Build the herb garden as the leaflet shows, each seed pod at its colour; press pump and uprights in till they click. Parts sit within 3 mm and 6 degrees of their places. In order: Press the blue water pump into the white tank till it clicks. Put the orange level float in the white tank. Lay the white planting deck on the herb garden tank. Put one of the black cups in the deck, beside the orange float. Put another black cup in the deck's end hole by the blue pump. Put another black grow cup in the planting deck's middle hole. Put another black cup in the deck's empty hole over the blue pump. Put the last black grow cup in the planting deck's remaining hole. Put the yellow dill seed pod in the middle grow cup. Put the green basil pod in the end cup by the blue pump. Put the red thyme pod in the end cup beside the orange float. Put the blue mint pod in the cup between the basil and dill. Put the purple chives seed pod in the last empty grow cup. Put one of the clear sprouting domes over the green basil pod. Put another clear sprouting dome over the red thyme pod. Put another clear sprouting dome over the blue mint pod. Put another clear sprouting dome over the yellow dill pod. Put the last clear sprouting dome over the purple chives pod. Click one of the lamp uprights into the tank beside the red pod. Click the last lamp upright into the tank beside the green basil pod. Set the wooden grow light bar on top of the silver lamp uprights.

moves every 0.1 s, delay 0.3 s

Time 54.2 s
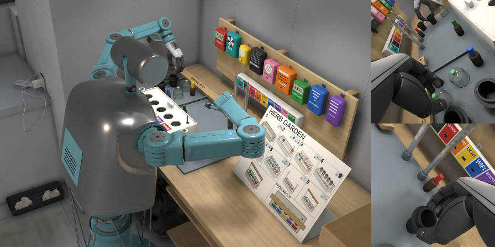C535 R556783642500600500571500571038t515518625i524571626m506573626e556728553 L492770755500600500430501571021t516472624i523435626m507435625e426725727

Rt501513498i499494498m500494498
R497495500
R493487500i499493498m500493498
R484478501500496500500
R474474501500490500500
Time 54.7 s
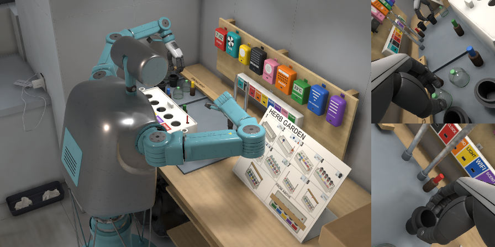C535 R556782642500600500571500571037t515519624i524570625m506572626e556728553 L492770755500600500430500571021t516472624i523435626m507435625e426725727

R466472502500485500500
R463473502500483501500e497483503
R461474502500483501500
R460474501500483500500
R460475501500483500500
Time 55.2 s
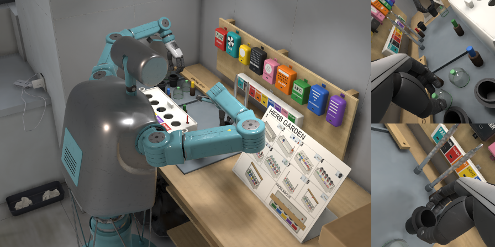C535 R542769643500600500557500582036t515519624i524569625m507572626e555721554 L492770755500600500430501571021t516472624i523435626m507435625e426725727

R461476502500484501500
R466479502500486501500
R473484501500491500500
R483490500500495500500
R493496500
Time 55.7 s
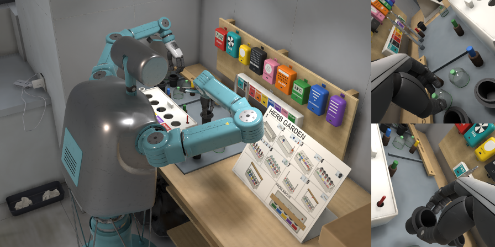C535 R522757644500600500531500595036t515519624i524569625m507572626e553714558 L492770755500600500430501571021t516472624i523435626m507435625e426725727

hold
R500500500
hold
B499500500
B490501500
B475502500
B462503500
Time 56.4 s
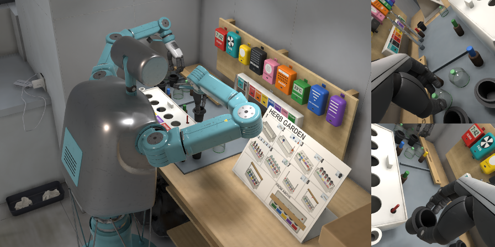C535 R518754644500600500526500596036t515519624i524569625m507572626e553713560 L492770755500600500430501571021t516472624i523435626m507435625e426725727

B459503500
B466502500
B482501500
L502501501
hold
